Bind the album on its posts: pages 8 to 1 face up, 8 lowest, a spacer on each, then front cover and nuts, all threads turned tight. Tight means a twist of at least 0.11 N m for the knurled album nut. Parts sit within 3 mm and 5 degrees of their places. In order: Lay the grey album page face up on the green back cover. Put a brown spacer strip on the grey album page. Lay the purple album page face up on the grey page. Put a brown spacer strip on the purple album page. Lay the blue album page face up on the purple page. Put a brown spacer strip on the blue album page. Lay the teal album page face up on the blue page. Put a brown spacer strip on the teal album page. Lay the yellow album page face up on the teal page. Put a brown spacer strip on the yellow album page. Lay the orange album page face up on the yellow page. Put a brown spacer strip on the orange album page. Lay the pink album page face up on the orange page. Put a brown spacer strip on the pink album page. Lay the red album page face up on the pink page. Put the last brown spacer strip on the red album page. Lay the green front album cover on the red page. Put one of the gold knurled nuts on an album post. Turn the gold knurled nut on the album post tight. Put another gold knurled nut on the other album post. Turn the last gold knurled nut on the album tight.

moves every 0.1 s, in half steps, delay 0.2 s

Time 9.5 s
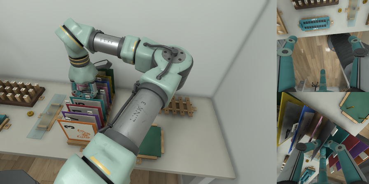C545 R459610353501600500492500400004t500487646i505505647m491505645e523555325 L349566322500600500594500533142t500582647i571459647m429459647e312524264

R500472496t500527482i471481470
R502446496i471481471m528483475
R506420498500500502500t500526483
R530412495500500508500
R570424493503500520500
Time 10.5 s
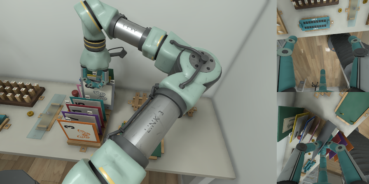C545 R475594352485599501492500400000t500490645i504504645m494504644e542554310 L349566321500600500594500533142t500582647i571459647m429459647e312524264

R648482488504500538500
R636486486498506538500
R615492485489512534500
R589500484479520531500
R561504485473526527500
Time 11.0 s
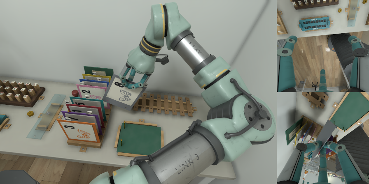C545 R503590350460591503491499400000t500490645i504504645m494504644e558564289 L349566321500600500594500533142t500582647i571459647m429459647e312524264

R543508486467528523500
R533510487465530522500
R529512485465530522500
R529512485465530522500
R529510485465530522500
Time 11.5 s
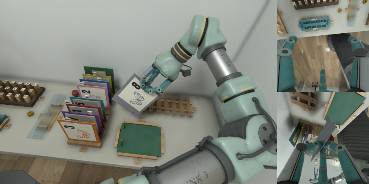C545 R514592347443582494476477406000t500490645i504504645m494504644e560567284 L349566322500600500594500533142t500582647i571459647m429459647e312524264

R529510485465530522500
R529512485465530522500
R527512485465530522500
R527516483465530522500
R525518481465530522500
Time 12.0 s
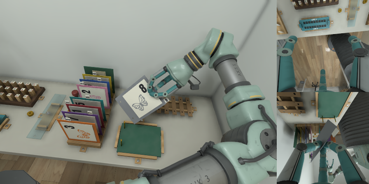C545 R519594344430571489463452421000t500490645i504504645m494504644e561568281 L349566322500600500594500533142t500582647i571459647m429459647e312524264

R523524477465530522500
R519528475465530522500
R515534471465530522500e511520468 Le502500502
R511540468465530522500
R506544464465532524500
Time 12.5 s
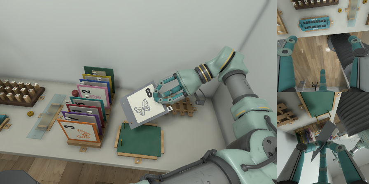C545 R524599341418557489458429443000t500490645i504504645m494504644e563571276 L349566322500600500594500533142t500582647i571459647m429459647e312524264

R504546462465530524500
R504548462465530522500
R506548462465530522500
R506548462465530522500
R506548460465530522500
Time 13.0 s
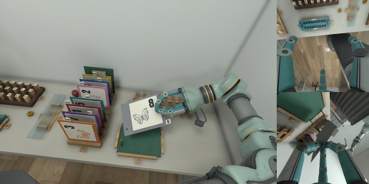C545 R525608334409541496462412470000t500490645i504504645m494504644e565575267 L349566321500600500594500533142t500582647i571459647m429459647e312524264

R504550462467528519500e504522460
R503552468471526517500e503520466
R503546476479520513500
R501536484
R500522492
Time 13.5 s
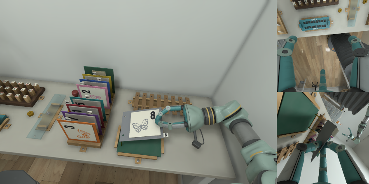C545 R526617328404528506471404497000t500490645i504504645m494504644e566578259 L349566321500600500594500533142t500582647i571459647m429459647e312524264

hold
hold
hold
hold
hold
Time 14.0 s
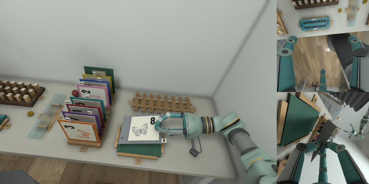C545 R526622327404527508473404502000t500490645i504504645m494504644e566579259 L349566322500600500594500533142t500582647i571459647m429459647e312524264

Rt500526482i472481472
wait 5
R498496496
hold
hold
hold
R496498496500498502500
R492498496
R492502496
R494504496500498500500
R496508496
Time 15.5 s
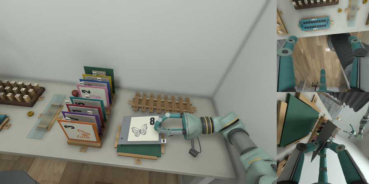C545 R525622327404526507474403502000t500490645i504504645m494504644e566579259 L349566322500600500594500533142t500582647i571459647m429459647e312524264

R498510496
R500514496
R500516498
R500520498
R498524498500500498500
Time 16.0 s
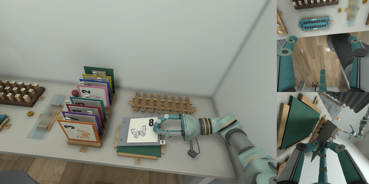C545 R525625326404526507474403502000t500490645i504504645m494504644e566579261 L349566322500600500594500533142t500582647i571459647m429459647e312524264

R498530498500500496500e497488526
R498532498500500494500e497486532
R498532496e495480528
R498526498500500496500e495486526
R498516496e497492520
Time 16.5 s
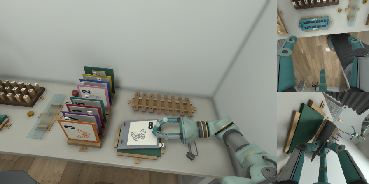C545 R525631327404528507472404502000t500490645i504504645m494504644e565577265 L349566322500600500594500533142t500582647i571459647m429459647e312524264

Re497492512
R498500496500500498500
hold
hold
hold
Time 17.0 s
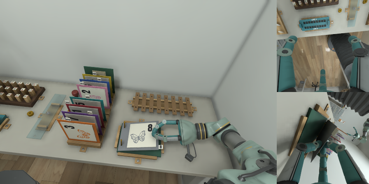C545 R525633326405529507471404502000t500490645i504504645m494504644e565576267 L349566322500600500594500533142t500582647i571459647m429459647e312524264

Rt500511492i488491491m510494495
Rt500490497i507504503m498501503
Ri510506503
Rt500490497i505503502
Rt500484501i499500500
Rt500487503i496498499
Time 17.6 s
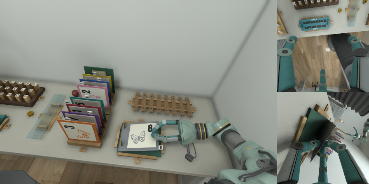C545 R525633326405529507471404502012t500481642i510508648m492505646e565576266 L349566322500600500594500533142t500582647i571459647m429459647e312524264

Rt500492503
Rt500498502
hold
hold
R508496498500500492500t500501500
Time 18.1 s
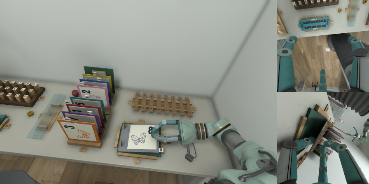C545 R525633326405529507471404502019t500467646i508506647m492505647e565576266 L349566322500600500594500533142t500582647i571459647m429459647e312524264

R518496497499500484500e504490494
R534494497499500470500e505482482
R540490496498500460500
R532476507498500452500
R519464515498500450500
R507456526496500448500t500499501i500499500
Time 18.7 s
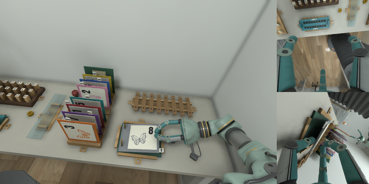C545 R530633326412547506453412504019t500468646i507506647m492505647e566573262 L349566322500600500594500533142t500582647i571459647m429459647e312524264

R506452536498500448500t500498501
R518462549498500448500t500497501i501499500
R535472563498502448500
R553488576498502448500
R566498585498502448500
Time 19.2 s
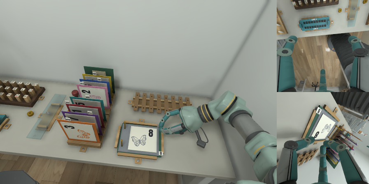C545 R533627332431572504428431505020t500465647i508505647m492505647e566568263 L349566321500600500594500533142t500582647i571459647m429459647e312524264

R574504593498500448500
R578506595498500448500
R580508597498502448500
R580508597498502448500
R580510597496502446500
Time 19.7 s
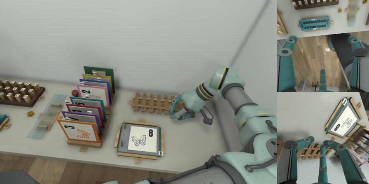C545 R550628352462593503408462507021t500465647i508505647m492505647e562568280 L349566322500600500594500533142t500582647i571459647m429459647e312524264

R576510593496500448500
R568516583498500452500
R555522568498500460500
R538524542
R521522519
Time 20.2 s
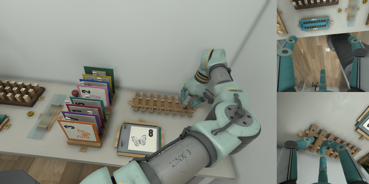C545 R564631368491600500401491508021t500465647i508505647m492505647e551571300 L349566322500600500594500533142t500582647i571459647m429459647e312524264

R508514504
hold
R498500498502500498500
hold
R498496498
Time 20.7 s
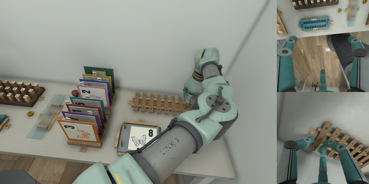C545 R568635372499600500400499508021t500465647i508505647m492505647e548572304 L349566321500600500594500533142t500582647i571459647m429459647e312524264

hold
hold
R498502496
R496510498
R496518498
R496524498
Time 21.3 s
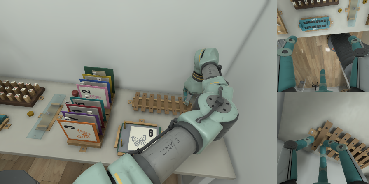C545 R568636372500600500400500508021t500465647i508505647m492505647e548573304 L349566322500600500594500533142t500582647i571459647m429459647e312524264

R496526498
R496524498
R498520498
R498514498
R498508496500500500500
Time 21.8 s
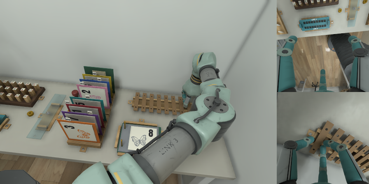C545 R567641372500600500400500508021t500465647i508505647m492505647e548575304 L349566322500600500594500533142t500582647i571459647m429459647e312524264

R498502496
hold
hold
Rt500505500i496497500m504497500
Ri495497500
Rt500505500m504497500
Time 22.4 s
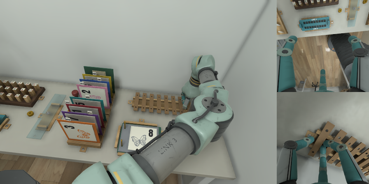C545 R568643372500600500400500508021t500465647i508505647m492505647e548575305 L349566322500600500594500533142t500582647i571459647m429459647e312524264

Rt500506500
R498490498t500503499i494497497m505498497
R498484496t500506498i490495494m509495494
R490468492t500506497i489494493m510494493
R481452485t500508498i488494493m511494494
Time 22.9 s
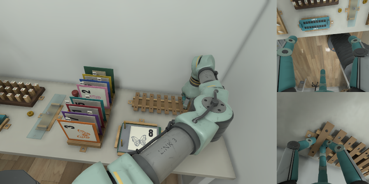C545 R568642372500600500400500508014t500470647i506503648m494503648e548575305 L349566322500600500594500533142t500582647i571459647m429459647e312524264

R461434474t500507498
R442426462
R418438448
R399456436
R385476427
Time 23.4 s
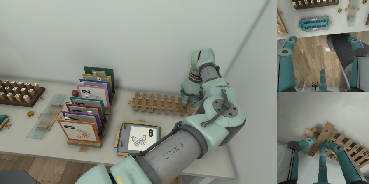C545 R561632369500600500400500508012t500470647i505502647m494502647e553571297 L349566322500600500594500533142t500582647i571459647m429459647e312524264

R379490423
R374496421
R374500421
R374500421
R374500421
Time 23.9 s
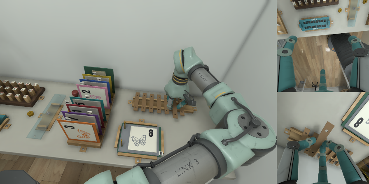C545 R540629356501600500400501508012t500470647i505502647m494502647e559569287 L349566321500600500594500533142t500582647i571459647m429459647e312524264

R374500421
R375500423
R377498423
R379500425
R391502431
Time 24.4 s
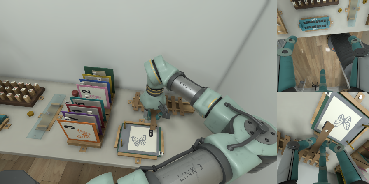C545 R515629342501600500400501508012t500470647i505502647m494502647e559569287 L349566321500600500594500533142t500582647i571459647m429459647e312524264

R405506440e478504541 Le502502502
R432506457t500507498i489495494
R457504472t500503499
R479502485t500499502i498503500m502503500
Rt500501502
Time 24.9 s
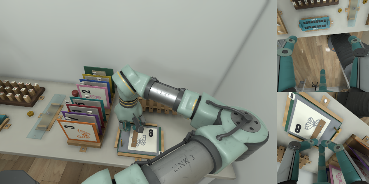C545 R496631330501600500400500508007t500478645i505499647m494499647e556570293 L349566322500600500594500533142t500582647i571459647m429459647e312524264

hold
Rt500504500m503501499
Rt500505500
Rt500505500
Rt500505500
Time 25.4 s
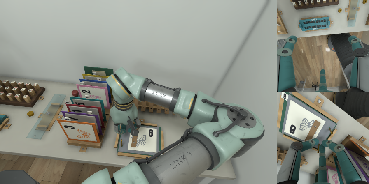C545 R495631329500600500400500508007t500480646i506502648m493502648e555570294 L349566322500600500594500533142t500582647i571459647m429459647e312524264

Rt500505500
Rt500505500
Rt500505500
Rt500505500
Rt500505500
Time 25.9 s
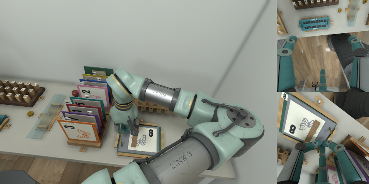C545 R495631329500600500400500508001t500488647i506502648m493502648e555570294 L349566322500600500594500533142t500582647i571459647m429459647e312524264

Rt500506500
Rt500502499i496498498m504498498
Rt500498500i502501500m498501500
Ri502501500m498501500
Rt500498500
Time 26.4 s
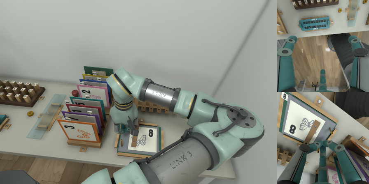C545 R495631329500600500400500508001t500491647i507504648m493504648e555570294 L349566322500600500594500533142t500582647i571459647m429459647e312524264

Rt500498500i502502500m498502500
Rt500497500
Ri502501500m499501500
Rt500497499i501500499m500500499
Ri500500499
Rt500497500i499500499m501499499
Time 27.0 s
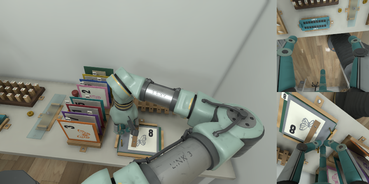C545 R495631329500600500400500508008t500487647i510506648m490506648e555570294 L349566322500600500594500533142t500582647i571459647m429459647e312524264

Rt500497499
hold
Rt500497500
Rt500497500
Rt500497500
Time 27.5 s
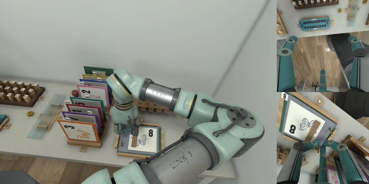C545 R495631329500600500400500508009t500483646i509506647m491505647e555570294 L349566322500600500594500533142t500582647i571459647m429459647e312524264

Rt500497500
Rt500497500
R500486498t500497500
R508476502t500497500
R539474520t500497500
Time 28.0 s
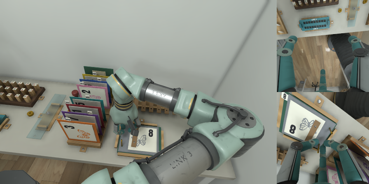C545 R495631329500600500400500508013t500478646i509506647m491505647e555570294 L349566322500600500594500533142t500582647i571459647m429459647e312524264

R572482543t500496500
R601490558t500496500
R615494565t500496500
R619496567t500495500
R619496569t500495501
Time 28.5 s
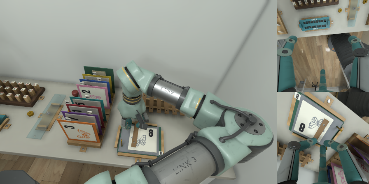C545 R505628336500600500400500508016t500472646i509506647m491505647e558569288 L349566321500600500594500533142t500582647i571459647m429459647e312524264

R619498569t500495501
R619496569t500496500
R619496569
R617496569
R617498569
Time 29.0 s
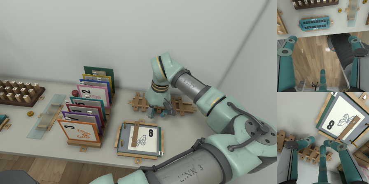C545 R529628349499600500400499508021t500465647i509506647m491505647e559569286 L349566322500600500594500533142t500582647i571459647m429459647e312524264

R617498569
R619496567
R617498567
R609502563
R597512556e447502580
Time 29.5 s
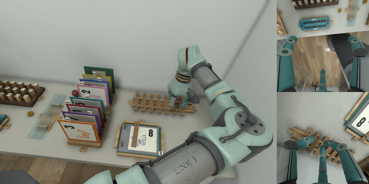C545 R552628363499600499400499508022t500464647i509506647m491505647e555570294 L349566322500600500594500533142t500582647i571459647m429459647e312524264

R566524537
R537532520
R514530507
R504524500
hold
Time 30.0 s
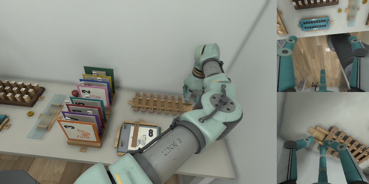C545 R567633372499600500400499508022t500464647i509506647m491505647e548571304 L349566322500600500594500533142t500582647i571459647m429459647e312524264

hold
hold
hold
hold
hold
hold
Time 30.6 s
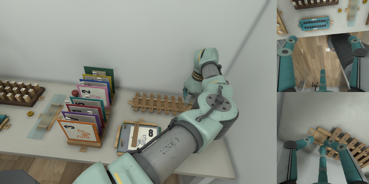C545 R568635372500600500400500508022t500464647i509506647m491505647e548572304 L349566322500600500594500533142t500582647i571459647m429459647e312524264

R498484498
R498470498
R498450498
R498436496
R500438496
R500448496
R498466496
